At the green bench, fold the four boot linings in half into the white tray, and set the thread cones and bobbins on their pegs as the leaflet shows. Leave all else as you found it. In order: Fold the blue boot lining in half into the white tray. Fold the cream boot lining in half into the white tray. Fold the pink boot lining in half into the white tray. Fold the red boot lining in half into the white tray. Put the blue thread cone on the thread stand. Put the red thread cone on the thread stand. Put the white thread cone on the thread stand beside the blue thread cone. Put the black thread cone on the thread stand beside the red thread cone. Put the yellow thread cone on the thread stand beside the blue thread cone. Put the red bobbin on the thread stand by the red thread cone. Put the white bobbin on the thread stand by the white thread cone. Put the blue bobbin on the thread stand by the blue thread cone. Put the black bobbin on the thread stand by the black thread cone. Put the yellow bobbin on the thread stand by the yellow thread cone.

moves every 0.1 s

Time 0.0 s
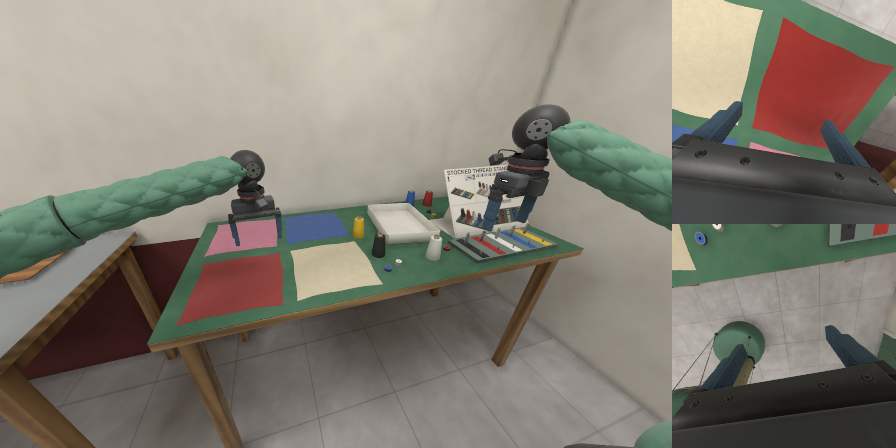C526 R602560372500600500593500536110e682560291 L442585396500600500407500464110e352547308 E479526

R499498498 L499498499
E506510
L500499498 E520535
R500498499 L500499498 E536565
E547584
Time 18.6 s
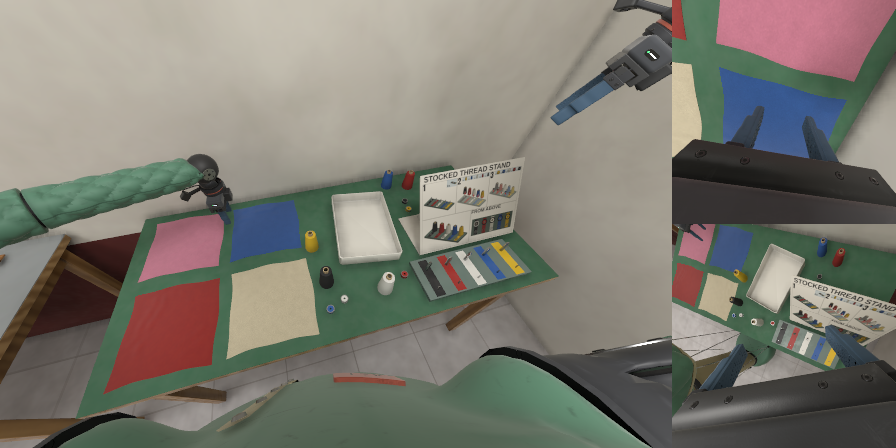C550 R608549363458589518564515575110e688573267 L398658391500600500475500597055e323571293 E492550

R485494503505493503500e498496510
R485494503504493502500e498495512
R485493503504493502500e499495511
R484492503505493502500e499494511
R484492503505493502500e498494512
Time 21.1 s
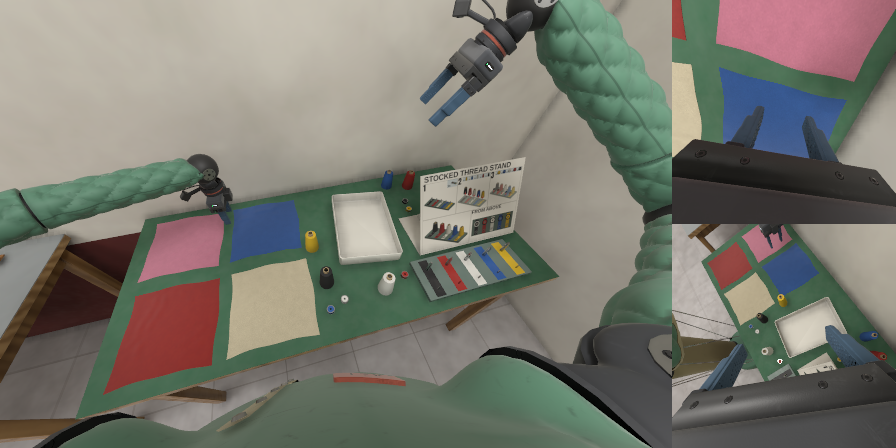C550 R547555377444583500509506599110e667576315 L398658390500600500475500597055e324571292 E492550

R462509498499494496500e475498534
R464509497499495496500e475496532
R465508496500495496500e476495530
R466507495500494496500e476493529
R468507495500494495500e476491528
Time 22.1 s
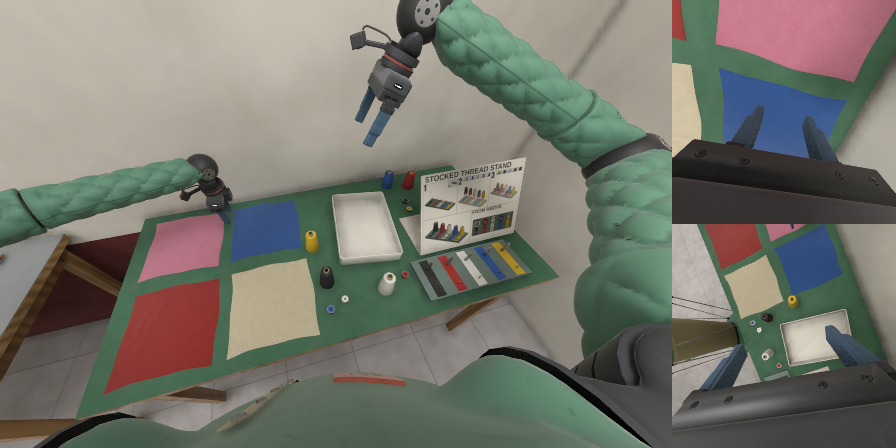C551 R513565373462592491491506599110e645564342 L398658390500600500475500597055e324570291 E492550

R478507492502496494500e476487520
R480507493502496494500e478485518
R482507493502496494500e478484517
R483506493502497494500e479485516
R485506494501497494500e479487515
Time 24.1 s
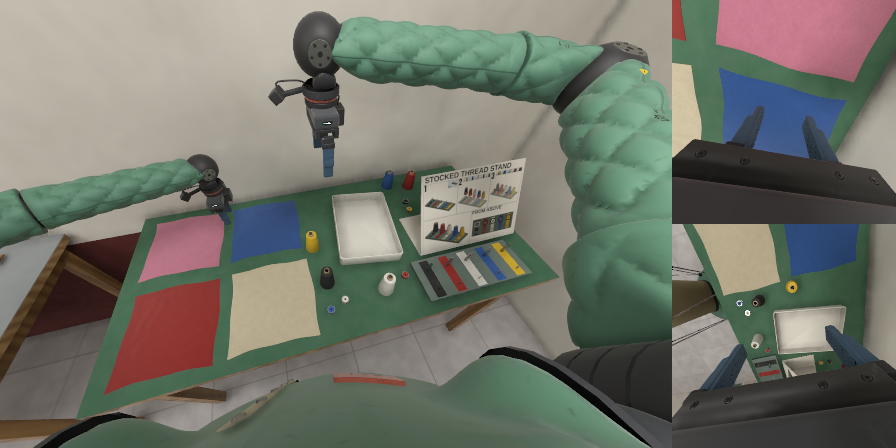C551 R491578365498600499476500597110e617534361 L398658390500600500475500597055e324570291 E492550

R500500498501500499500
R500499499501500499500
hold
hold
R502499498
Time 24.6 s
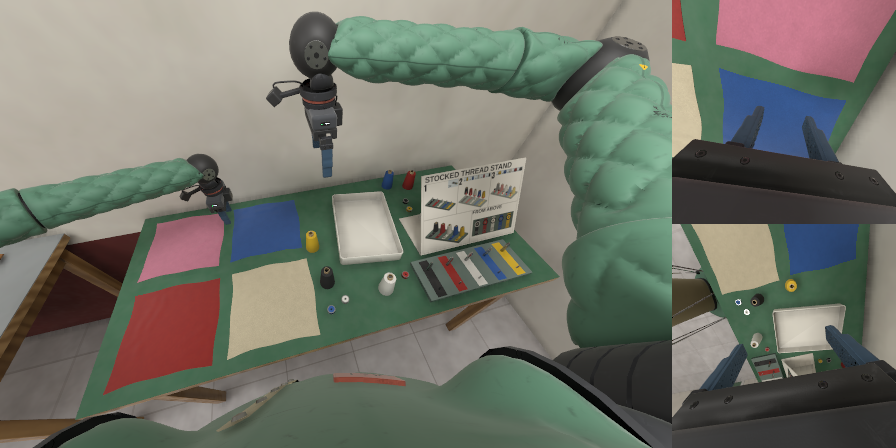C551 R490578365500600500476500597110e616533361 L398658390500600500475500597055e324571291 E492550

hold
R501499499
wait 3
R502498498
R503497497
hold
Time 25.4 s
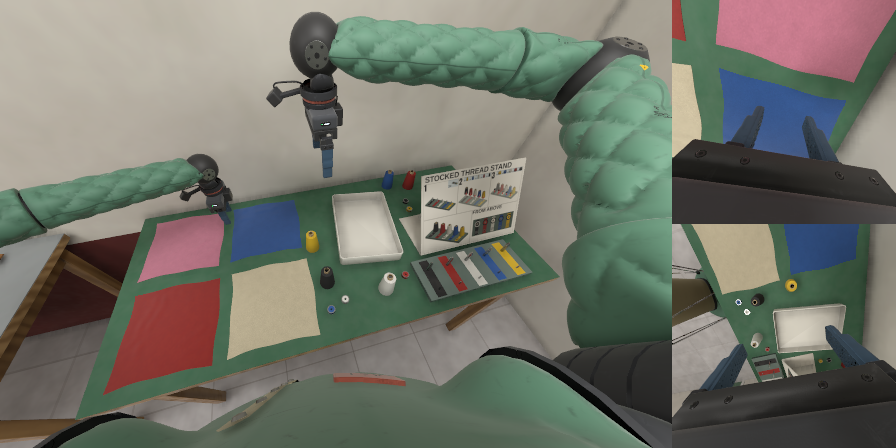C551 R491578365500600500476500597110e616533361 L398658390500600500475500597055e324571291 E492550

hold
R501499499
hold
R500501501500499500460
R496507504500499500460
R492514508500500500460
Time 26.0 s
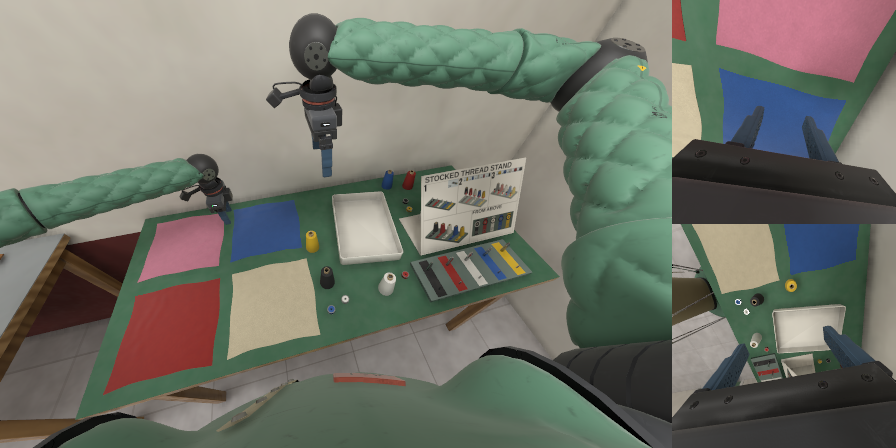C550 R490579366500600500475500597093e615534362 L398658390500600500475500597055e324571291 E492550

R487522513500500500461e482513509
R482527518e480514510
R480532520
R478536522
R477535522
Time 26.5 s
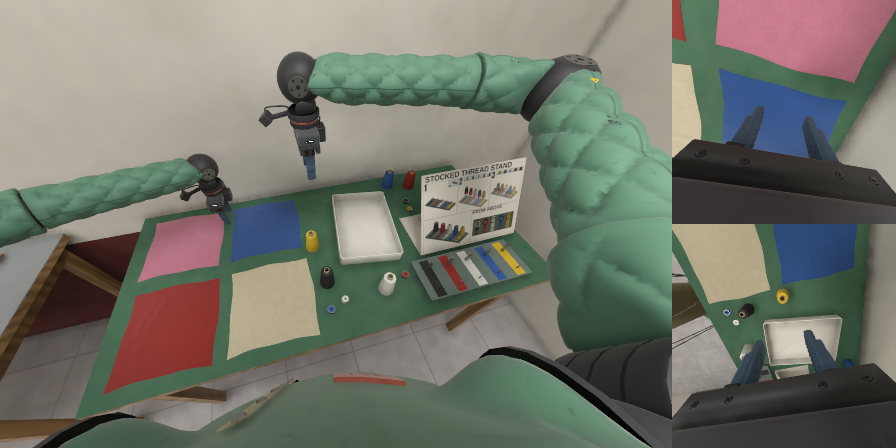C551 R480595376500600499475501597054e606541366 L398657390500600500475500597055e325570291 E492550

R478536522
R479535522e472519509
R478536522e471520508 Le504504505
R478534521
R479538521501500500500
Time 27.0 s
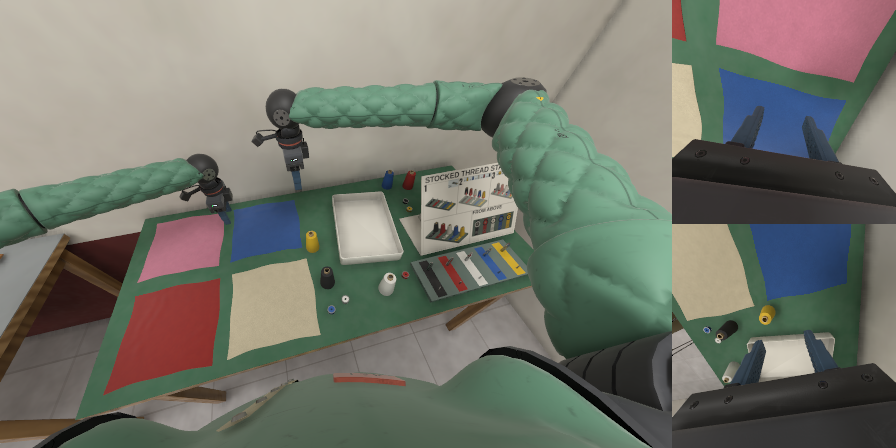C551 R469613387500600499475501597054e592551371 L399658390500600500475500597055e325571291 E492550

R481539519
R481540518
R483540517e472523503
R484541516e472523502
R487542514e473525501
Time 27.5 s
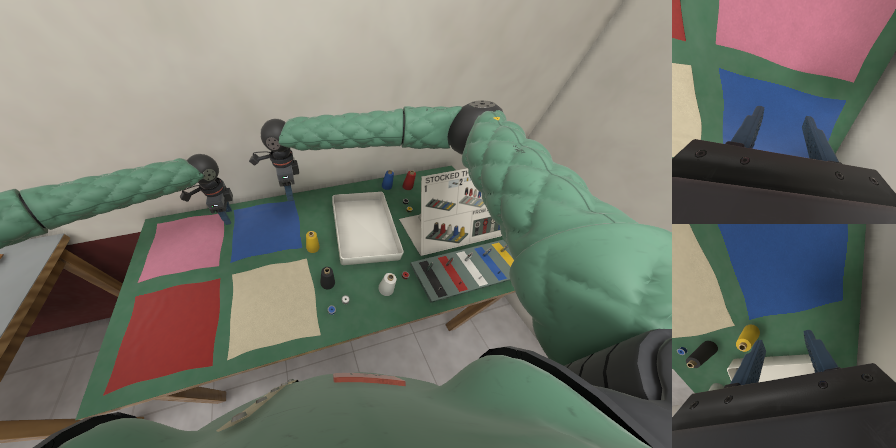C551 R457638398501600500475501597054e580563372 L399658390500600500475500597055e325571291 E492550

R489542511
R491535508
R494529506
R497522503
R499513502
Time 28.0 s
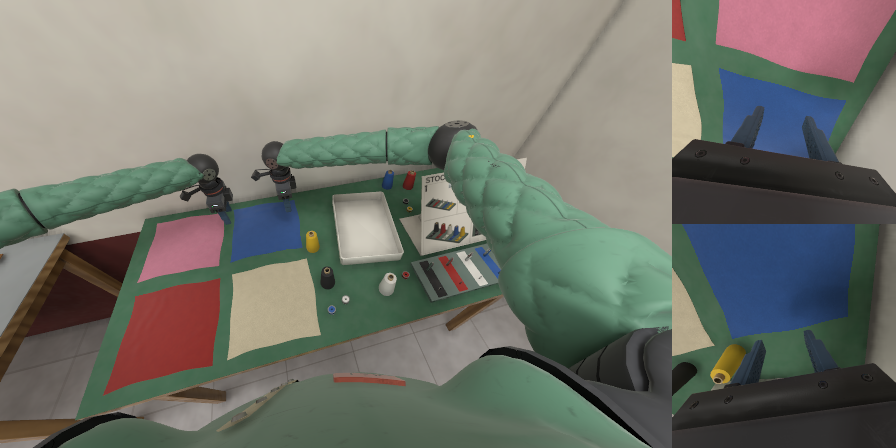C551 R453656403500600500475500597054e573573371 L399658390500600500475500597055e325571291 E492550

R500506500
hold
hold
hold
hold
R501502499 L502503499
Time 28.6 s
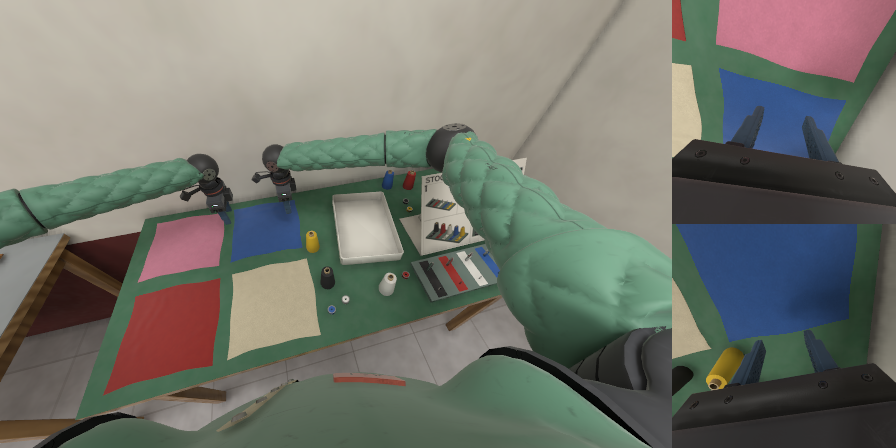C551 R452658404500600500475500597054e572575371 L399658390500600500475500597055e325571291 E492550

R501508499 L502508500
R501514499 L502514500
R502518499e491512498 L502519500
R502522499e489513498 L502524499
R501524499e489516497 L503525499
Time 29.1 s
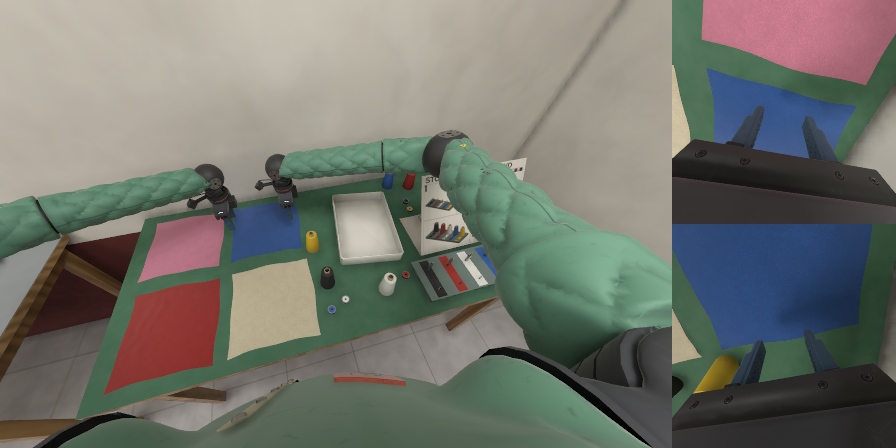C551 R452668404500600500475500597054e571578371 L400668390500600500475500597055e327575292 E492550

R501524499e490518496 L503523499
R501521499e490516496 L502521500
R501518498e489514497 L502518500
R501515499 L501516499
R501512499 L501513499
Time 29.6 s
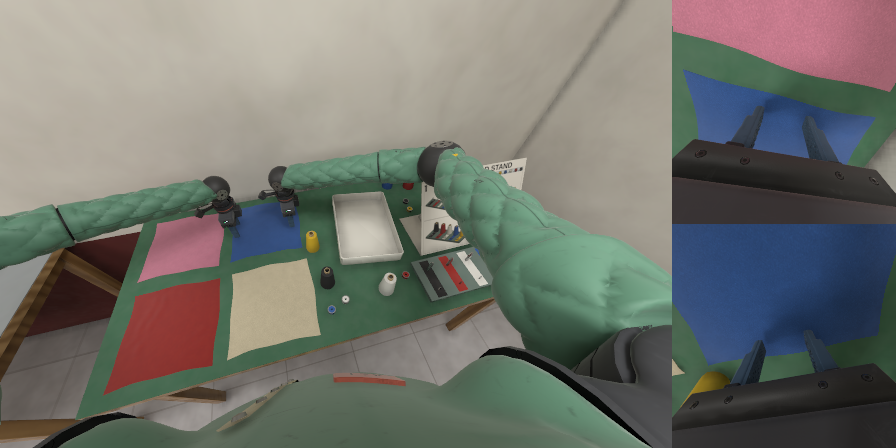C551 R452679403500600500475500597054e569584369 L400679390500600500475500597055e329580294 E492550

R502509499 L501509499
R502507499 L501506499e507505508
R501505499 L501504499e506502508
R501502499 Le505503506
L501500499
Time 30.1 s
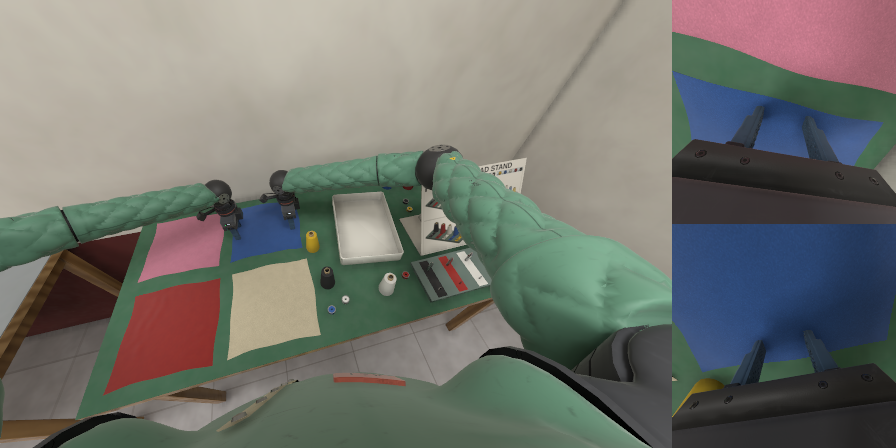C551 R452683403500600500475500597054e568587369 L400683390500600500475500597055e330581295 E492550

L501500499500501500500
hold
hold
R501499499500501500497 L501500499500500500497
hold
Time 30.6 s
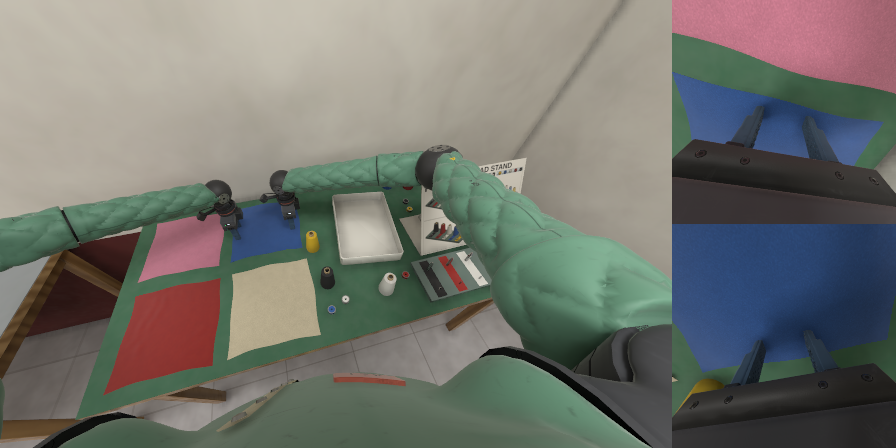C551 R452683404500600500476500597054e568587369 L400683390500600500476500597054e330581295 E492550

hold
R501499499500500500497 L501500499500500500497
R501499499500500500497
L501500499500500500497
R501499499500499500497
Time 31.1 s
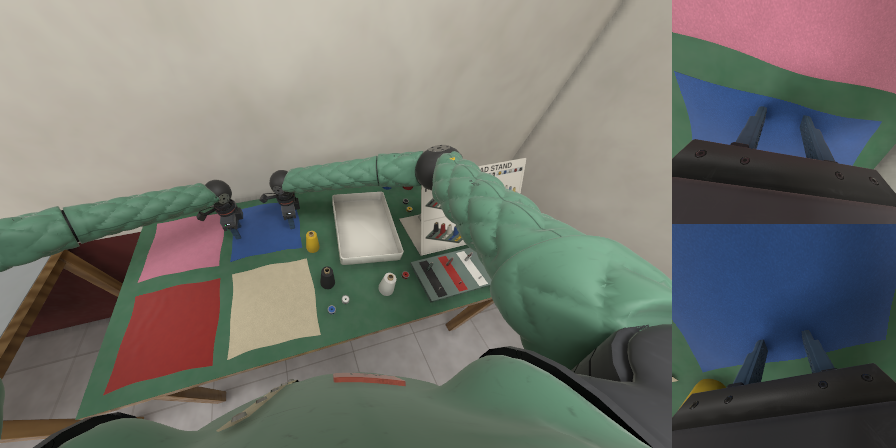C551 R452683404500600500476500597047e568587369 L400683390500600500476500597048e330581295 E492550

L501500499500500500497
R501499499500500501497
L501500499500500500497
R501499499500500500497
L501500499500500500497
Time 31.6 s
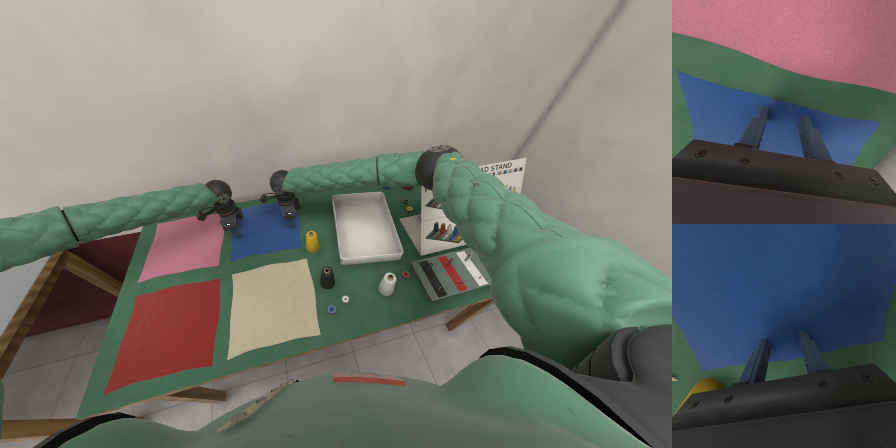C551 R452683404500600500475500597041e568587369 L400683391500600500476500597042e330581295 E492550

R501499500500500500497
L501500499500500500497
R501499499500500500497
L501500499500500500497
R501499499500500500497
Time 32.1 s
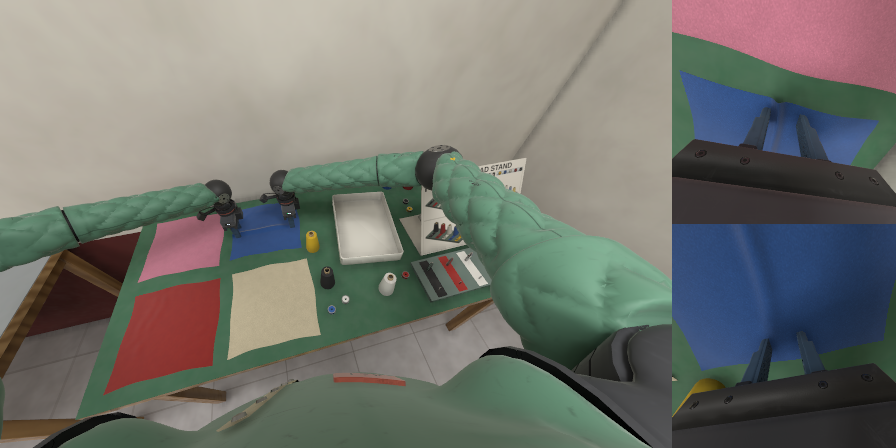C551 R452683404500600500475500597033e568587369 L400683391500600500475500597037e330581295 E492550

L501500498500500500497
R501499499500500500497
L501500499500500500497
R501499499500500500497
L501500499500500500497
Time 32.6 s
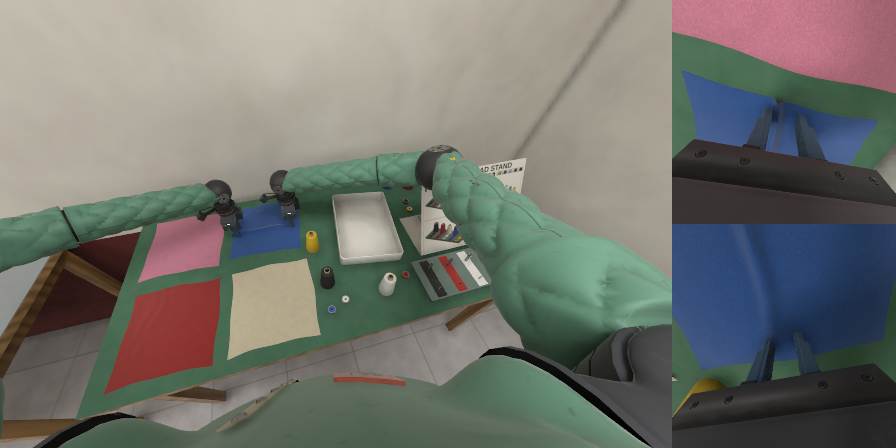C551 R452683404500600500475500597028e568587369 L400683391500600500475500597031e330581295 E492550

R501499499500500500497
L501500498500500500497
R501499499500500500497
L501500499500500500497
R501499499500500500497
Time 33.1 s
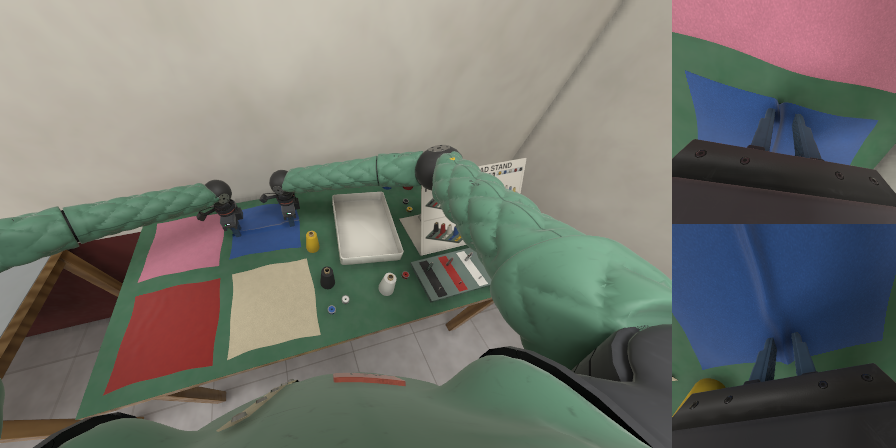C551 R452683404500600500475500597020e568587369 L400683391500600500475500597026e330581295 E492550

L501500499500500500497
R501499499500500501497
L501500499500500500497
R501499499500500500497
L501500499500500500497
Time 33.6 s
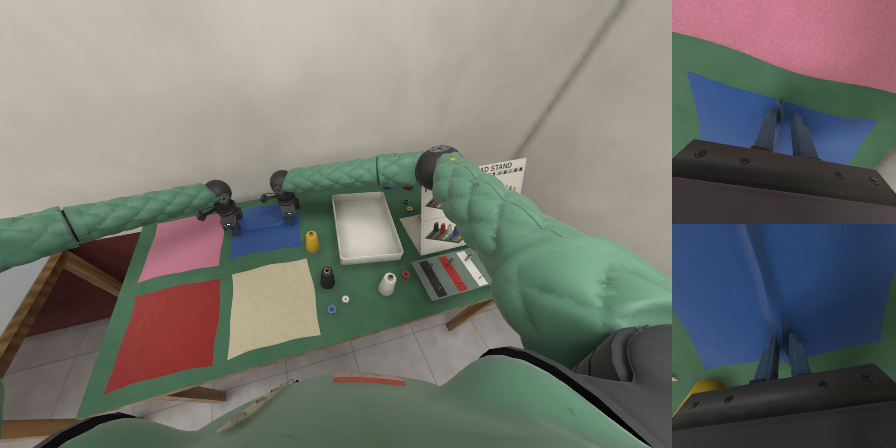C551 R452683404500600500475500597015e568587369 L400683391500600500475500597021e330581295 E492550

R501499499500500500497
L501500498500500500497
R501499499500500500497
L501500499500500500497
R501499500500500500497
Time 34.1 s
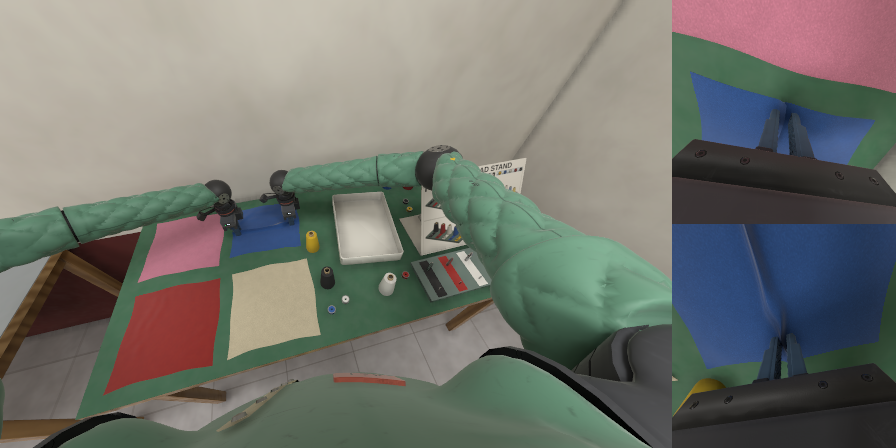C551 R452683404500600500475500597004e568587369 L400683391500600500475500597014e330581295 E492550

L501500499500500501497
R501499499500500500497
L501500499500500500497
hold
L501500499500500500497
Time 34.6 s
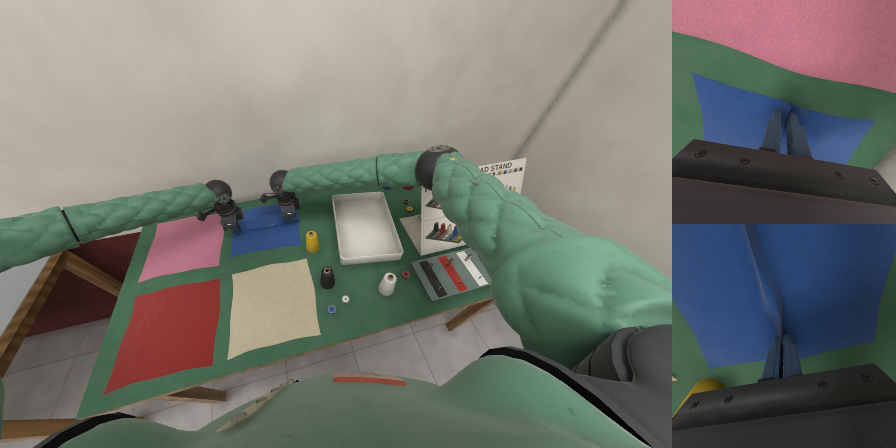C551 R452683404500600500475500597002e568587369 L400683390500600500475500597006e330581295 E492550

hold
R501499499500500500506 L500500499500500500497
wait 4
L501500500500500500506
hold
hold
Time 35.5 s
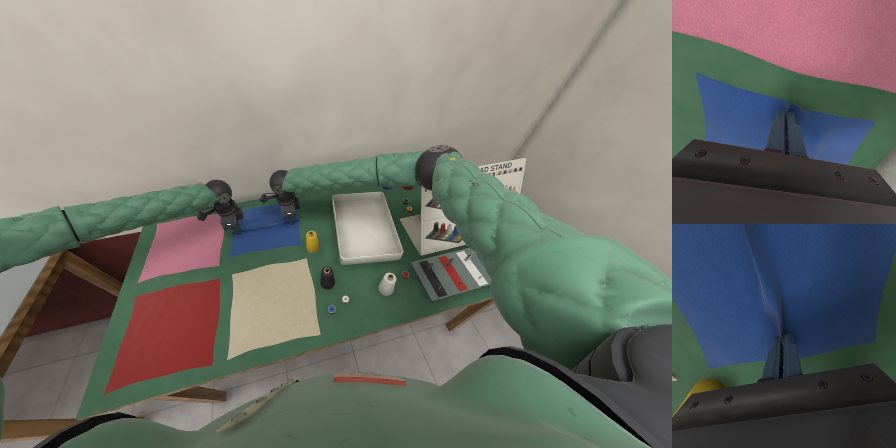C551 R452683404500600500475500597002e568587369 L400683390500600500475500597002e330581295 E492550

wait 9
R501496499 L500497499
R501492499 L500493499
R501487499 L501487500
R502482499 L501482499
R502477499 L501477498
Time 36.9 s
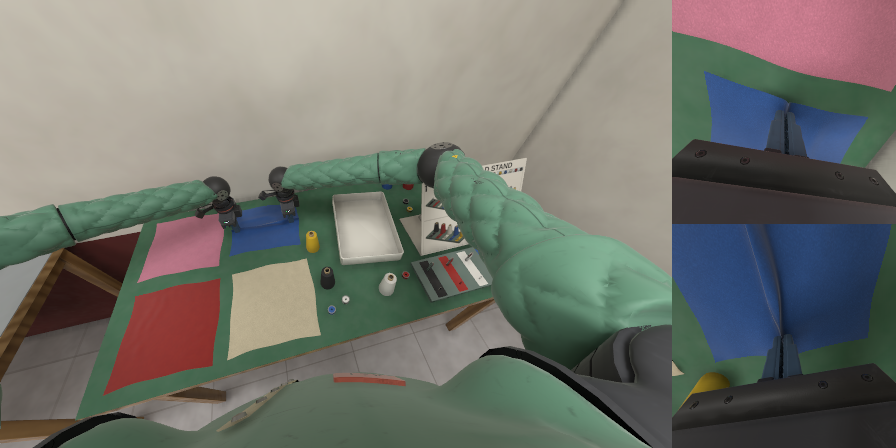C551 R453678403501600500475500597002e569585369 L400678390500600500475500597002e329580294 E492550

R501475499e497489503 L502474498
R500470500 L501470499
R500467499 L501468500e500487505
R501466499 L501466500e500487505
R502466499 L502466499
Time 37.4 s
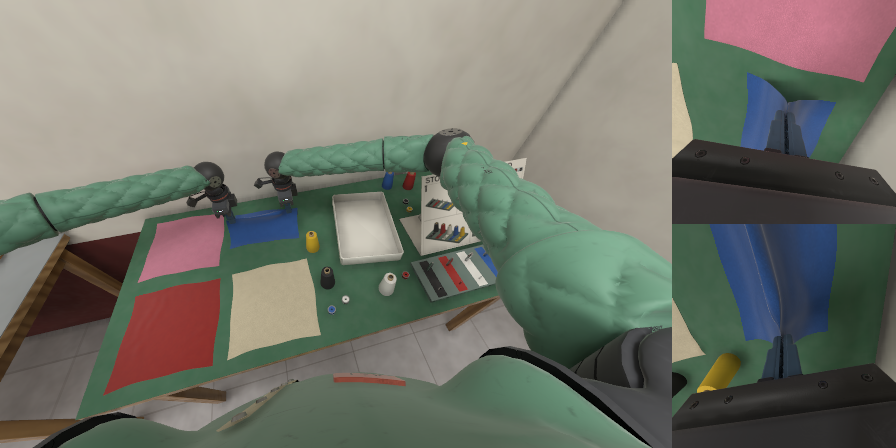C551 R452663404500600500475500597002e571576371 L400663390500600500475500597002e326573293 E492550

R503466498500501500500 L502465499500501500500
R503465499 L502465500
R504466498500501500500e499484503 L503465500500501500500
R504466498500501500500 L504466500
R505466498500501500500 L504466501500501500500
